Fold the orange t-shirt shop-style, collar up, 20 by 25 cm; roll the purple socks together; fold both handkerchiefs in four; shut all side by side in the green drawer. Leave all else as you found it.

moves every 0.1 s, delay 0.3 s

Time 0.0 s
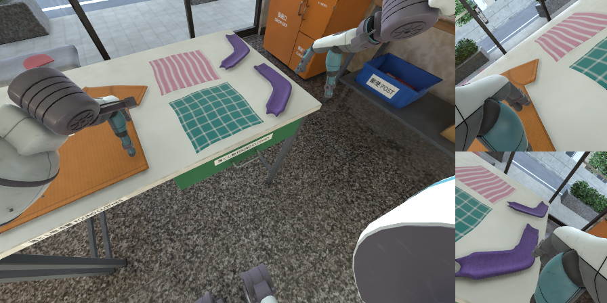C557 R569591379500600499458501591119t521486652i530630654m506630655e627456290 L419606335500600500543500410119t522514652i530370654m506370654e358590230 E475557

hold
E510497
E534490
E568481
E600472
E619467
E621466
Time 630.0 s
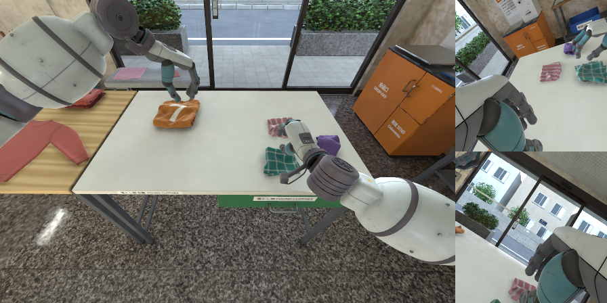C548 R547613363494576564495435576027t522534654i530582654m506582654e649599246 L460578385500600500418500443027t521466653i530418654m505418654e363566298 E500548

R501504478509499501500e505500476
R499503477509498501500
R497502477508497501500
R496501477507496500500
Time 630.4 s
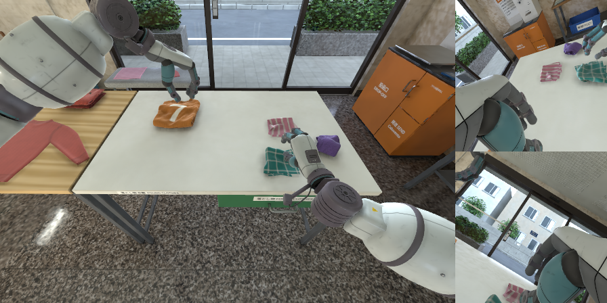C548 R549614354493566575496425566027t522534654i530582654m506582654e651600234 L460578385500600500418500443027t521466653i530418654m505418654e363565298 E500548

R496501478506496500500
R495501478506495500500
R493501479505495500500
R493501481504496501500
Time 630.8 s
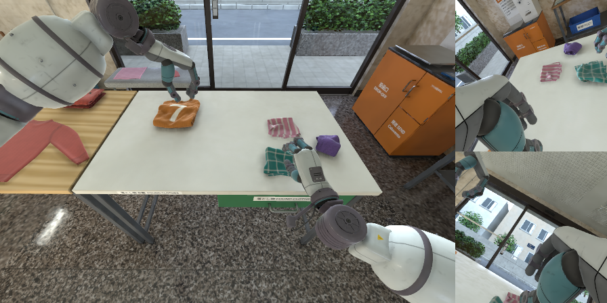C548 R548614344488557581494418557027t522534654i530582654m506582654e653599224 L460578385500600500418500443027t521466653i530418654m505418654e363565298 E500548

R494501483504496501500
R495501484503496500500
R495500486503496500500
R496500489502497500500
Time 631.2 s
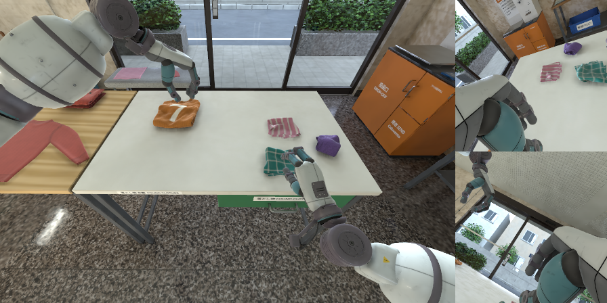C548 R545614336482551584491414550027t522534654i530582654m506582654e655597217 L460578385500600500418500443027t521466653i530418654m505418654e363565298 E500548

R497500492501498500500
R498500495501498500500
R498500497
hold
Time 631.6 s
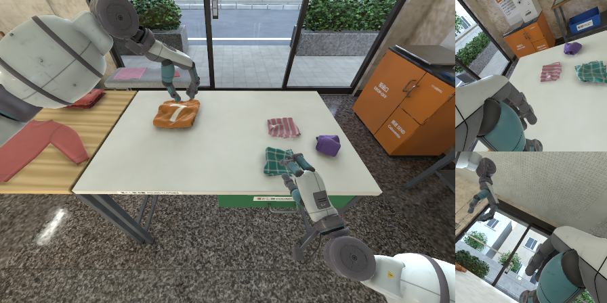C548 R543614330478548585488412546027t522534654i530582654m506582654e656595214 L460578385500600500418500443027t521466653i530418654m505418654e363565299 E500548

R500500500
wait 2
R503506492500502500500t500498500i500502500m500503500
R507513483500504500500t500496500i500503500m500504500
R510519475500505500500
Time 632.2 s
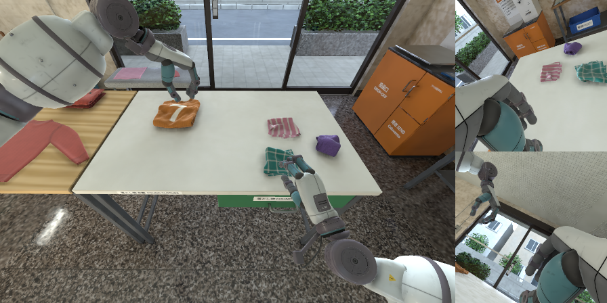C548 R542614329477547585488412545027t522534654i530582654m506582654e656594213 L460578385500600500418500443027t521466653i530418654m505418654e363565298 E500548

R512523471500506500500
R513526468499508500500
R513528468499508500500
R511533473497508500500
